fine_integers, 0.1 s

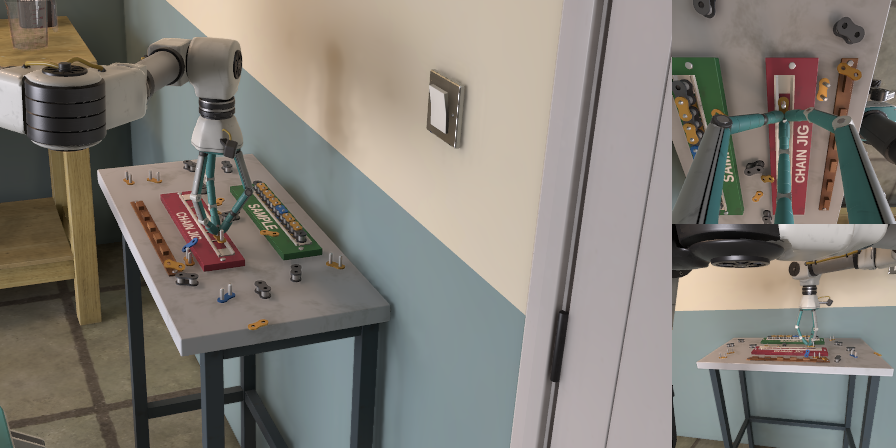R 506 -307 44, -1 0 -100, -84 54 1, 2, tips 0 -7 199, 7 4 200, -7 4 199. Base. Camera 12 -1834 756, 39 83 -40, 91 -41 3
50635,-30695,4417,15003,-27553,-114,242,0,-733,19944,676,396,19958,-654,399,19950,0,0,0

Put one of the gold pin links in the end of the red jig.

50671,-30886,4075,15015,-27534,-65,0,0,-365,19815,94,151,19754,-79,151,19748,2,3,-2
